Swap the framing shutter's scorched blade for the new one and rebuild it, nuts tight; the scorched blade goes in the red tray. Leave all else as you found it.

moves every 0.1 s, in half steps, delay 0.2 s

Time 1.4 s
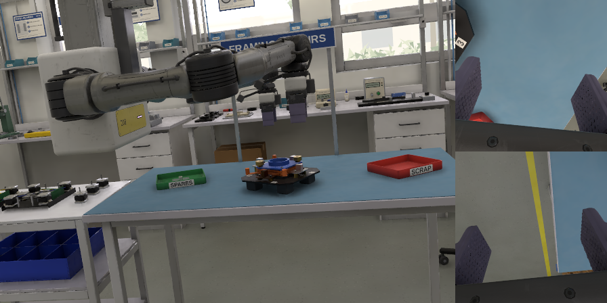C510 R544539570500600500518500598094e492502507 L533556694500600500518500598094e466520740

hold
R492500482500502500500
R479500454500508500500
R466500423500512500500
R456500405500514500500
R452500397500516500500
R452500395500518500500e436502407
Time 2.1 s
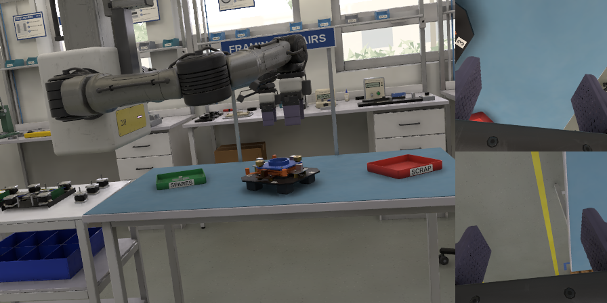C510 R539539558500600500524500597094e488503498 L533556694500600500518500598094e466520740

R452500395500518502500e432500413
R452500395500516502500e428500418
R452502395500516502500e422500422
R452500395500516500500
R452498395500516500500
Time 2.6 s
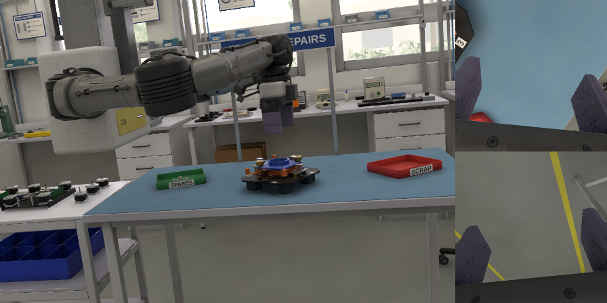C510 R526539531500600500539500592094e471504475 L533556694500600500518500598094e466519740

R452498397500516500500
R452502397500516502500
R452500395498518502500
R452500395498518500500e415498460
R452500395500516500500e411498464
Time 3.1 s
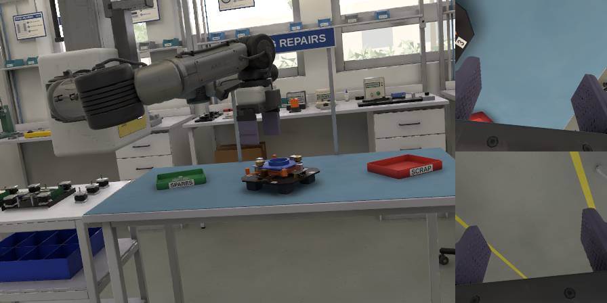C510 R513539504500600501552499585094e449505458 L533556694500600500518500598094e466520740

R460500411500514500500e427496474
R469502433500510500500
R483500462500506500500
hold
R500498498
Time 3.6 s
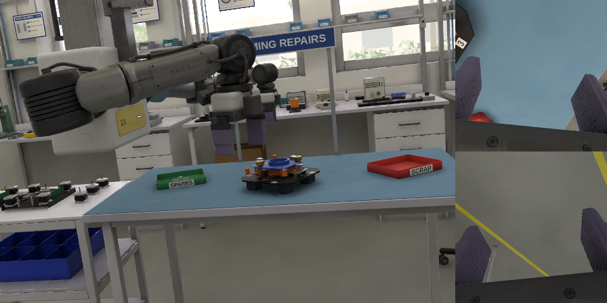C510 R503539481500600500562499578094e429505450 L533556694500600500518500598094e466520740

hold
R500500500
hold
B498500500
B490500500
B479500500
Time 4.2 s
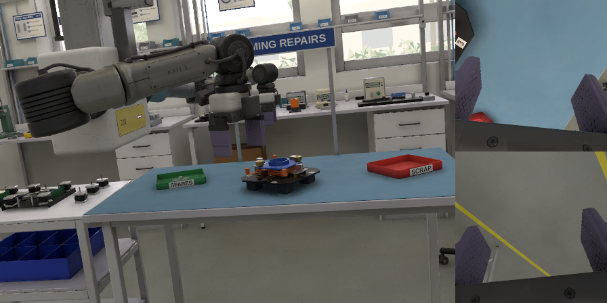C510 R502539480500600500563500578094e427505450 L533556694500600500518500598094e466520740

B472500500
B476501501
hold
hold
hold
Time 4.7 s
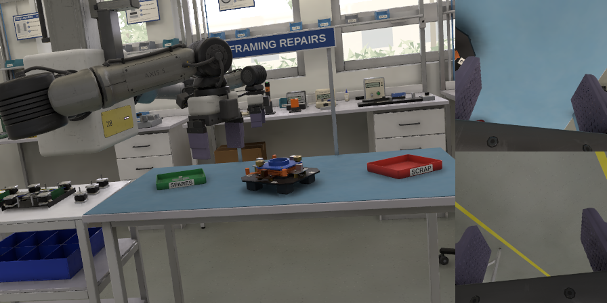C510 R491540483500600500562500578094e418505452 L521556696499600500518500598094e457520742

hold
hold
hold
hold
hold
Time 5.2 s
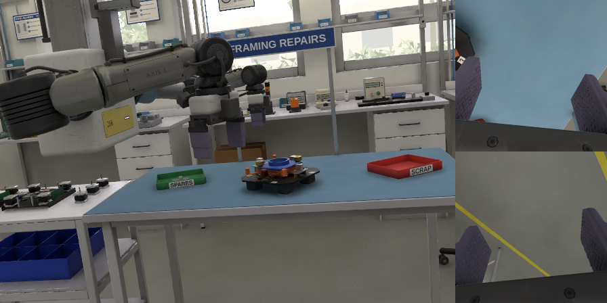C510 R493539483500600500562500578094e418505452 L523556696500600500518500598094e456520742

hold
hold
hold
L502502496500504500500
L504504494498510500500
L506506490498516502500
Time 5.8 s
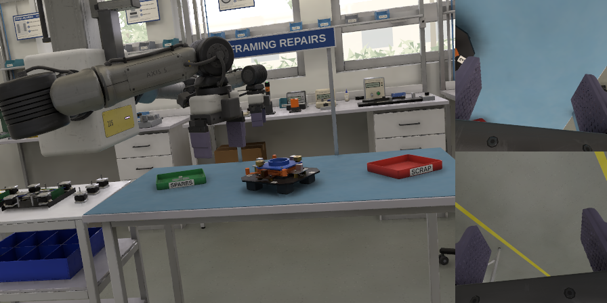C510 R493539482500600500562500578094e418505452 L523556696500600500518500598094e456520742

L508508486496522502500
L510510480496528500500e514504492
L512512478494534500500e514502492
L515514474494538500500e522506486
L515516470494542500500e524510485
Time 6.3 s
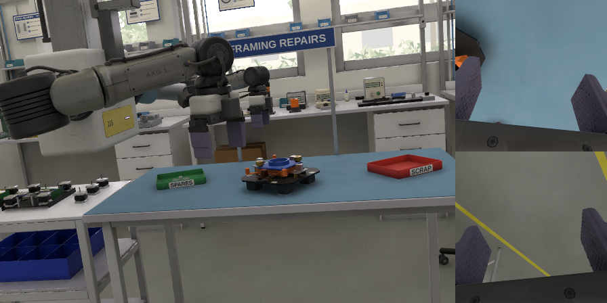C510 R493539482500600500562500578094e418505452 L525558693499600498534503594094e459521740

L517516464494548500500e526512483
L519516462492554500500e528510481
L521518458492558498500e532504479
L523518456492562498500e535504477
L523516452492566496500e537506473
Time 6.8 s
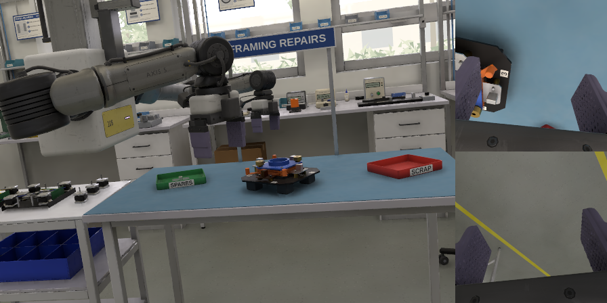C510 R493539482500600500562500578094e418505452 L529562685497600493569508572094e465524736

L523514450492570496500e537508471
L523514448492572494500e537504471
L523514448492572494500e539498469
L523510446494574492500e541492467
L523508446494576492500e541492465
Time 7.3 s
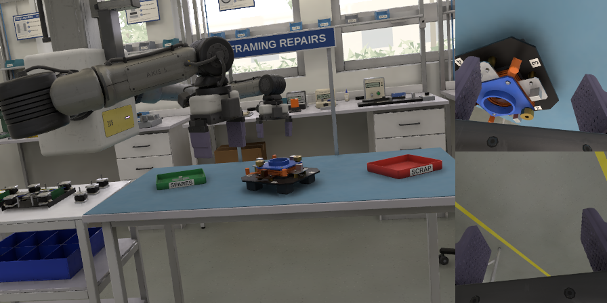C510 R493539482500600500562500578094e418505452 L535566672494599488598508519094e474525729

L521508446494578492500e539492465
L523508448494578490500e537488465
L523506450496576490500e537486463
L523502452498576490500e535484463
L521500452498574490500e533484463
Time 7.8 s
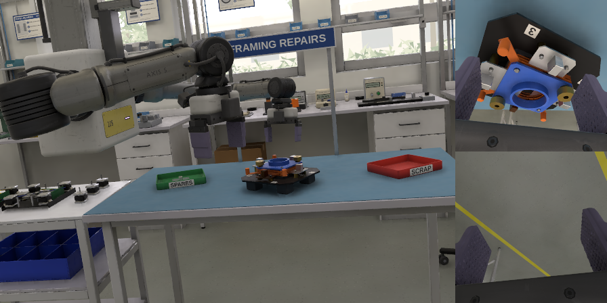C510 R493539482500600500562500578094e418505452 L541568658492599488588501452094e485523720

L521500456498572490500e531478465
L519500460500568492500e529478465
L519496462500566492500e529478463
L519494466500562492500e525478467
L519496470502558492500e521476470
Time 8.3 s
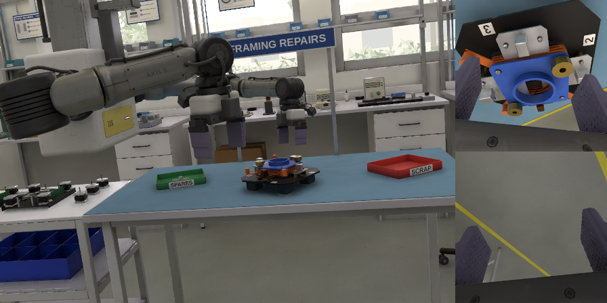C510 R493539482500600500562500578094e418505452 L546569646494599491539495408094e494518710

L517496474502554492500e519478472
L515494476504552494500e517480472
L514494478504546494500e517480472
L512494480502540494500e512484478
L512494486502534496500e508484484
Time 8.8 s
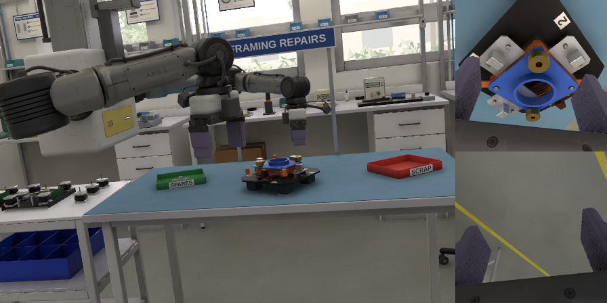C510 R493539482500600500562500578094e418505452 L551567639496600496488496401094e499512702

L510494490504528496500e508484484
L508496490504522498500e506488486
L506496492502516498500e504490490
L504498496500510498500
hold
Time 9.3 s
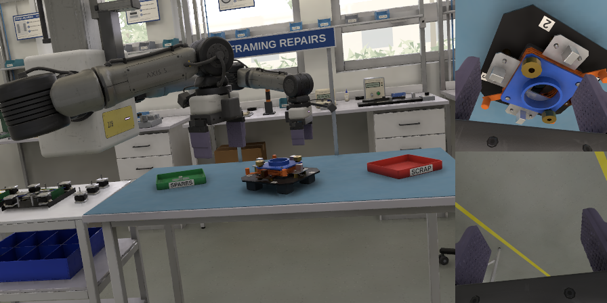C510 R493539482500600500562500578094e418505452 L554566635499600500459499409094e502508697

hold
L500500500500500500500
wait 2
L494508502500500500460
L486516504500500500460
L478528506500498502460
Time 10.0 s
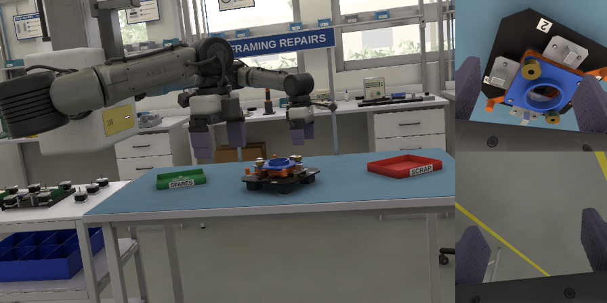C510 R493539482500600500562500578094e418504452 L555566634500600500455500411094e502507696

L476536505500498502460
L478538508500498500460
L482532506500500500468
L490526504500500500500
L496520500
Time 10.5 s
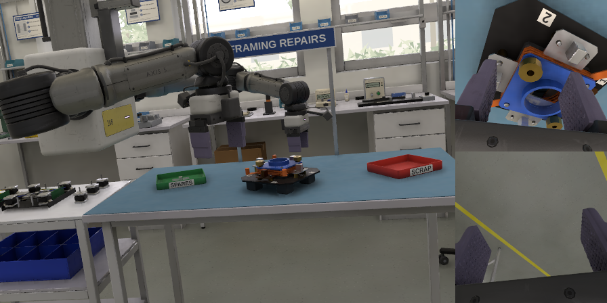C510 R493539482500600500562500578094e418504452 L550573636500600500456500410061e500511699

L500516500
L500512500
hold
hold
L500500498500500500462
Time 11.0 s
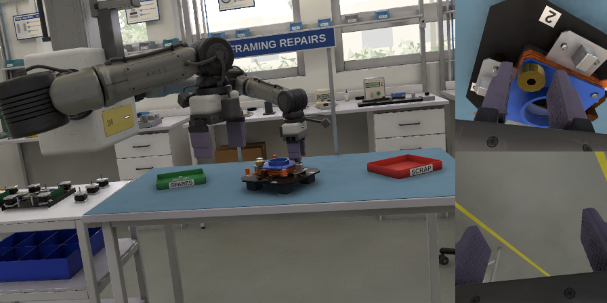C510 R493539482500600500562500578094e418504452 L548578636500600500456500410038e500513700

hold
L500500500
hold
hold
hold
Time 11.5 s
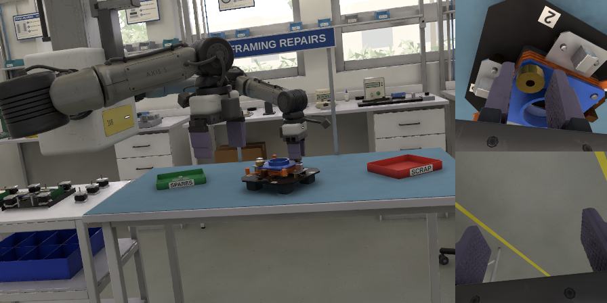C510 R493539482500600500562500578094e418504452 L548578636500600500456500410030e500514700

L500500500500492500500
L500498500500456500500e502496498
L500498500500416500500
L500498500500396500500
L500498500500392500500e502498498
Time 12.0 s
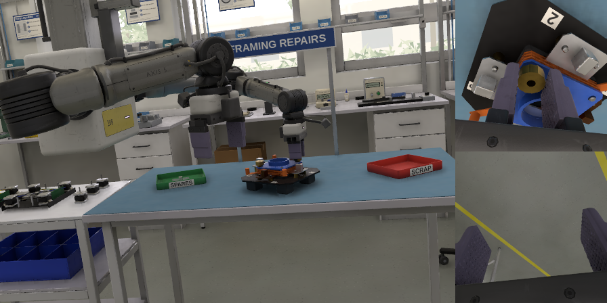C510 R493539482500600500562500578094e418505452 L548578636500600500467500406026e500513700

L500498500502390502500
L500498500502390502500
L500498500502390500500
L500498500502390500500e498500502
L500498500500392500500
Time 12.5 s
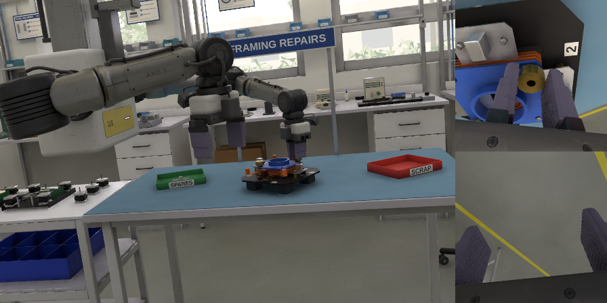C510 R493539482500600500562500578094e418505452 L548578636500600500559500419026e500514700

L500498500500392502500
L500498500500390502500e500498500
L500498500500390500500
L500498500500390502500
L500498500500392502500
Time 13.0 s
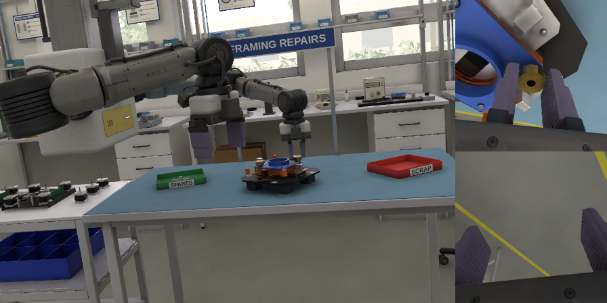C510 R493539482500600500562500578094e418505452 L548578636500600500600500505026e500515700

L500498500500392502500e500500500
L500496500500390500500
L500496500500390500500
L500496500500390500500e500502500
L500496500500392500500
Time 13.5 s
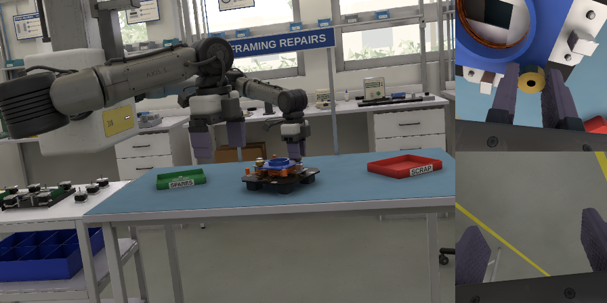C510 R493539482500600500562500578094e418505452 L548578636500600500551500586026e500515700

L500496500500392500500
L500496500500390502500e500498500
L500496500500390502500
L500496500500392500500
L500496500500392500500
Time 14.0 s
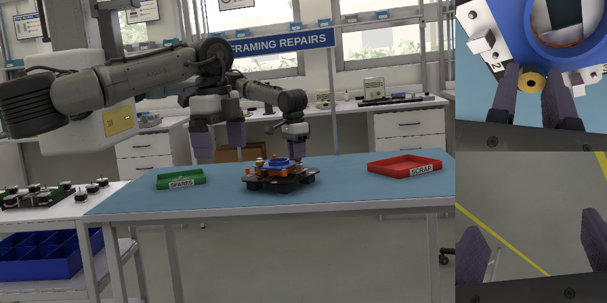C510 R493539482500600500562500578094e418505452 L548578636500600500457500590026e500516700

L500496500500390500500e502500498
L500496500500390500500
L500496500500390500500
L500496500500398502500
L500496500500436502500e502496498
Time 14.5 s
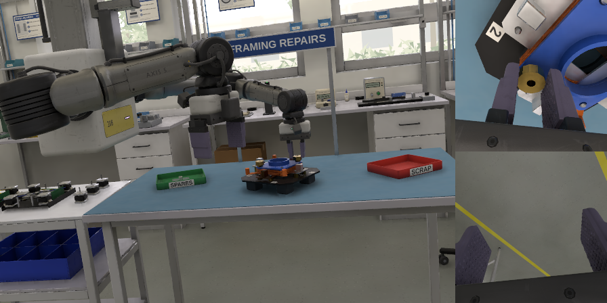C510 R493539482500600500562500578094e418505452 L548578636500600500401500514026e499517700

L500496500500474500500
hold
hold
L500496500500502500510
L500496500500502500508
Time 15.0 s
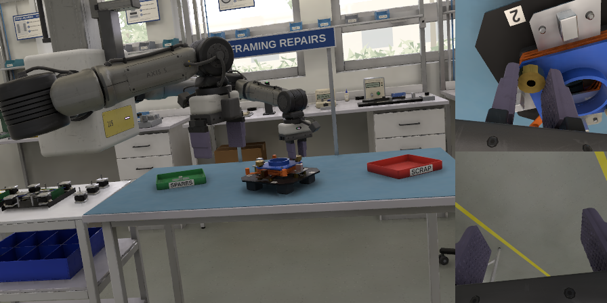C510 R493539482500600500562500578094e418505452 L548578636500600500406500465026e499517700

hold
hold
L500500500500506502500
L500502500500544500500
L500502500500588500500
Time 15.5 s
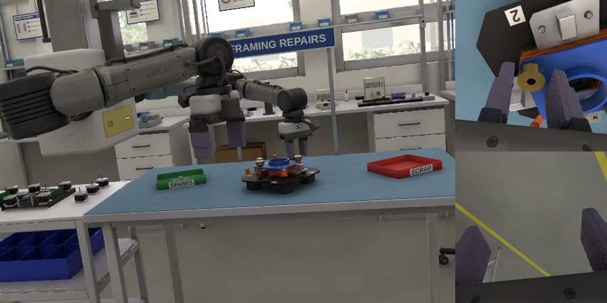C510 R493539482500600500562500578094e418505452 L548577636500600500406500466034e499517700

L498502500500610500500
L500500500500614500500e502492498
L500500500500612500500
L500500500500614500500
L500500500500614500500e500496500
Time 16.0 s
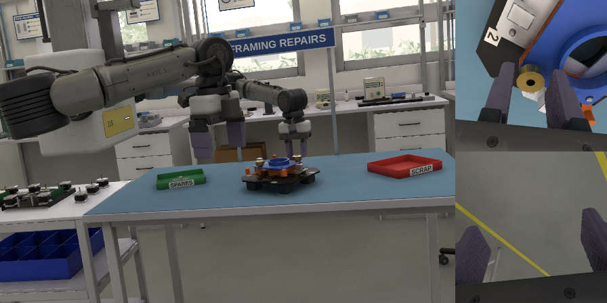C510 R493539482500600500562500578094e418505452 L548578636500600500411500546034e499517700

L500500500500614500500
L500500500500612500500
L500500500500612500500e502496498
L500500500498614500500
L500500500498614500500e500492502
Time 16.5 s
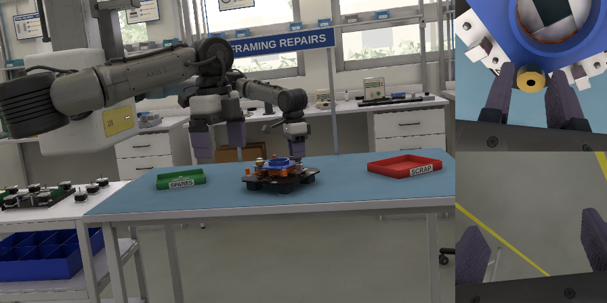C510 R493539482500600500562500578094e418505452 L548578636500600501493499600034e500516700

L500502500500614500500
L500500500500614500500
L500500500500614500500e500496500
L500500500500614500500
L500500500500614500500
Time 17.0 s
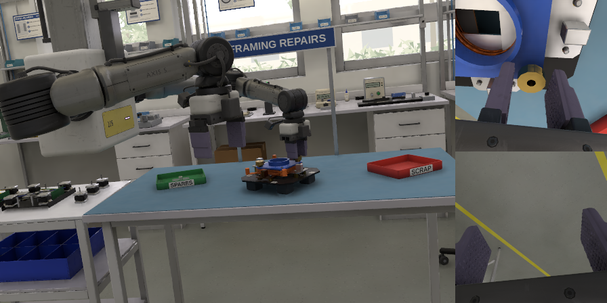C510 R493539482500600500562500578094e418505452 L548578636499600500582500557034e500515700

L500502500500614500500e500494500
L500500500498612500500
L500500500498614500500
L500500500500614500500
L500500500500614498500e502494498
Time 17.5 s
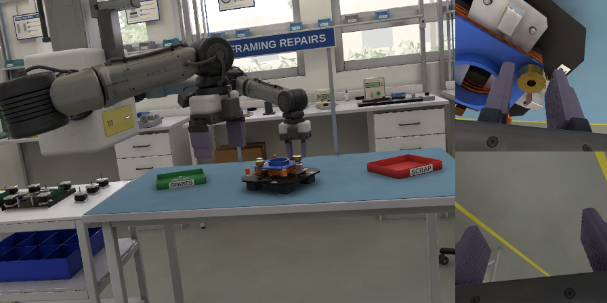C510 R493539482500600500562500578094e418505452 L548578636499600500591501459034e500514700

L500500498500614498500
L500500500500614500500
L500502500500612500500e500496500
L500502500498612500500
L500500500498614500500
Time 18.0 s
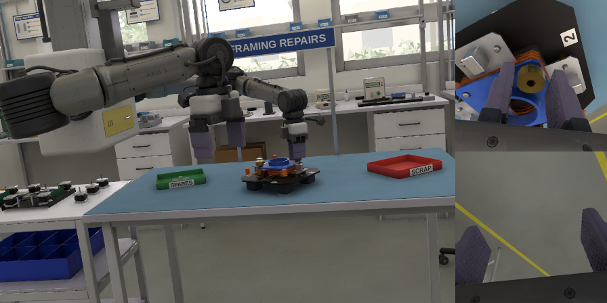C510 R493539482500600500562500578094e418505452 L548578636500600501512501401034e500514700

L500500500500606500500
L500500500500568500500
L500500500500528500500
Le502492498
hold
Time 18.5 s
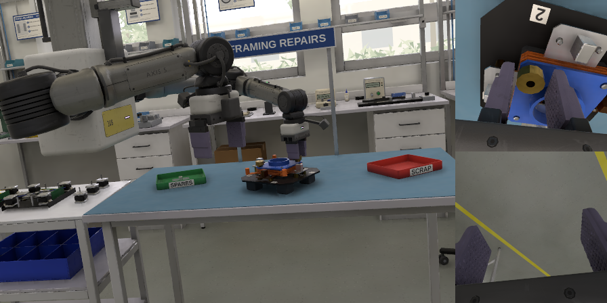C510 R493539482500600500562500578094e418505452 L548578636500600500436500423034e500514700

hold
L500500500500498500466
hold
hold
hold
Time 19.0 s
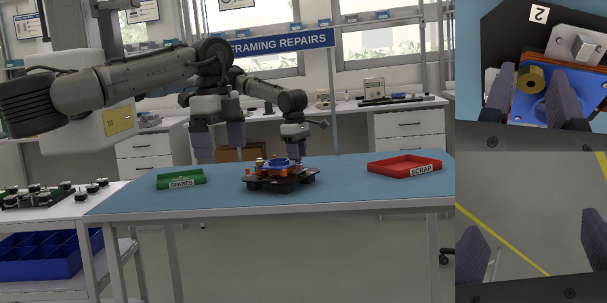C510 R493539482500600500562500578094e418505452 L548578636500600500436500423034e500513699

hold
hold
L500500500500494500500
L500500500500456500500
L500500500500412500500
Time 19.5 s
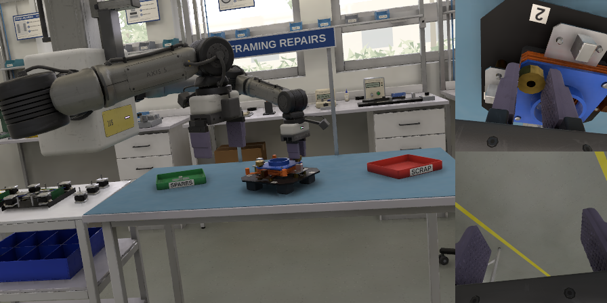C510 R493539482500600500562500578094e418505452 L548578636500600500436500423026e500513700

L500500500500390500500
L500500500500388500500e502496498
L500500500500386500500
L500500500500386502500
L500498500500386502500
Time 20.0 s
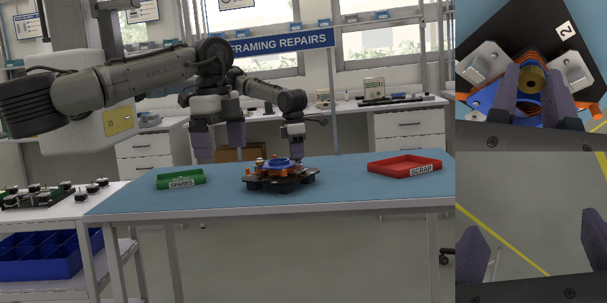C510 R493539482500600500562500578094e418505452 L548578636500600500513500401026e500513700

L500498500502386500500
L500498500502386500500e500496500
L500498500500386502500
L500498500500386502500
L500498500500386502500
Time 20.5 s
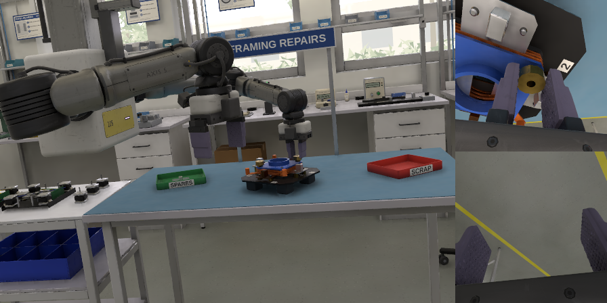C510 R493539482500600500562500578094e418505452 L548578636500600500591500460026e500514700

L500498500500386502500e500496500
L500498500500386502500
L500498500500386502500
L500498500500386502500
L500498500500386502500e500500500
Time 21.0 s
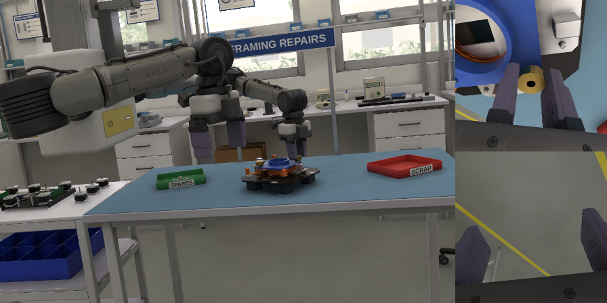C510 R493539482500600500562500578094e418505452 L548578636500600500582500558026e500514700

L500498500500386502500
L500498500500386500500
L500498500500386500500
L500498500500388500500e500500500
L500496500500388500500
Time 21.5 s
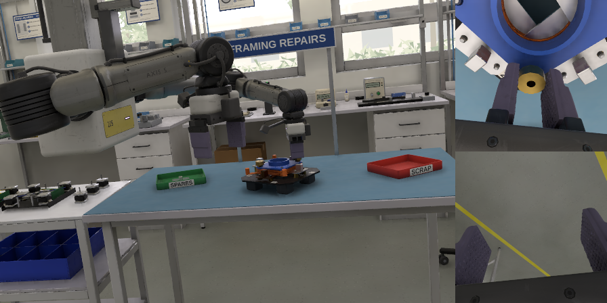C510 R493539482500600500562500578094e418505452 L548578636500600500492500600026e500516700

L500496500500386500500
L500496500500384500500
L500496500500384500500e500500500
L500496500500386500500
L500496500500388502500
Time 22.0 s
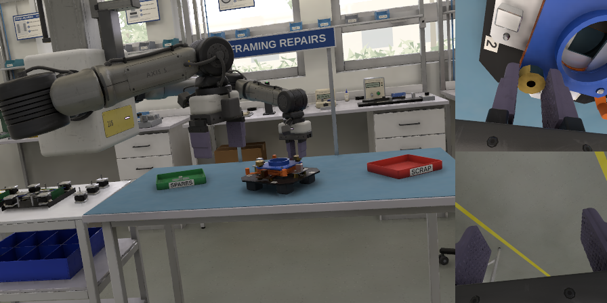C510 R493539482500600500562500578094e418505452 L548578636500600500411500545026e499517700

L500496500500394502500e500500500
L500496500500430500500
hold
hold
hold
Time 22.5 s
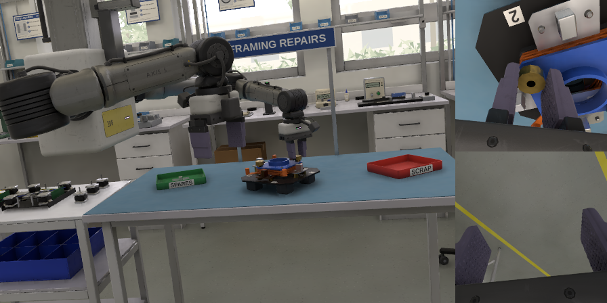C510 R493539482500600500562500578094e418505452 L548578636500600500406500466026e499517700

L500496500500500500510
L500496500500500500508
hold
hold
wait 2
L500502500500524500500
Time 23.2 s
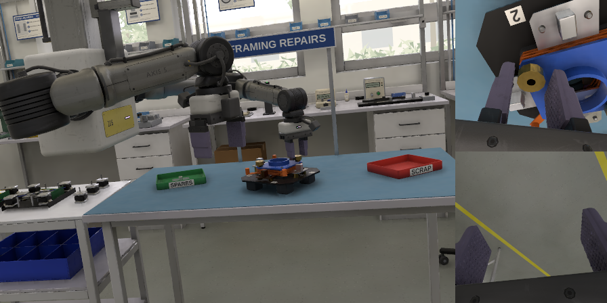C510 R493539482500600500562500578094e418505452 L548577636500600500406500466034e499517700

L500502500500568500500
L500502500500602500500
L500500500500612500500e502494498
L500500500500614500500
L500500500500614500500
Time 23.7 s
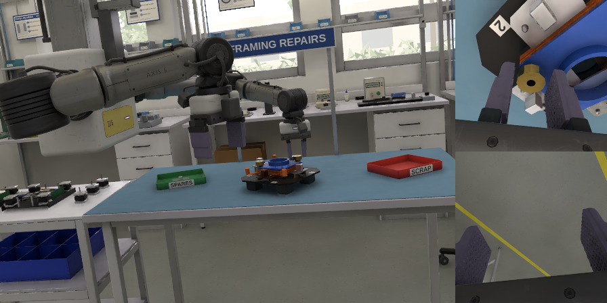C510 R493539482500600500562500578094e418505452 L548578636500600500401500517034e499518700

L500502500500614500500e502494498
L500500500500614500500
L500498500500614500500
L500500500500614500500
L500502500500614500500e502492498
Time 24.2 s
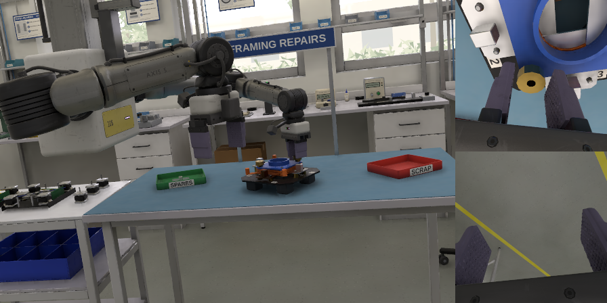C510 R493539482500600500562500578094e418505452 L548578636500600500463500593034e500516700

L500500500500614500500
L500498500500614500500
L500500500500614500500
L500502500500614500500e502492498
L500502500500614500500
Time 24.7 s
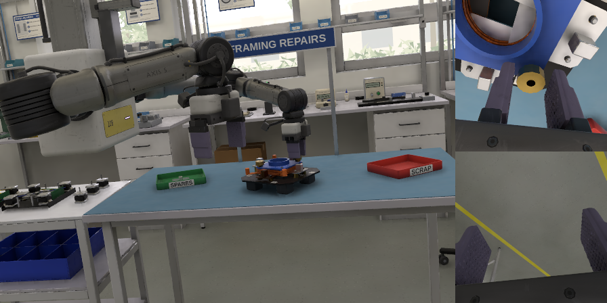C510 R493539482500600500562500578094e418505452 L548578636500600500561500579034e500515700

L500500500500612500500
L500500500500614500500
L500500500500614500500e500496500
L500500500500614500500
L500500500500614500500
